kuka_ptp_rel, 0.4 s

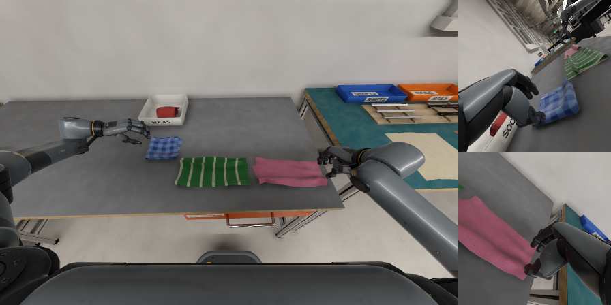R joints -28 61 10 140 41 -65 33, 427 -359 883, -1 0 -100, 100 1 -1, 39, tips 17 19 124, 26 74 124, 6 74 124, -15 75 121. L joints 50 71 -87 50 5 77 57, 589 381 871, 18 -50 -85, -26 81 -53, 40, tips 17 -19 124, 26 -75 125, 6 -75 124, -15 -75 121. Torso joints 616. Base. Head 0 52. Camera 125 0 1364, 62 0 -79, 0 -100 0

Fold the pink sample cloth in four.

R: PTP_REL {A1 0.12, A2 0.05, A3 -0.10, A4 -0.04, A5 -0.02, A6 -0.03, A7 0.06}
R: GRIP(38.8)
L: PTP_REL {A1 0.06, A2 -1.10, A3 -0.38, A4 -2.21, A5 0.11, A6 1.35, A7 -0.28}
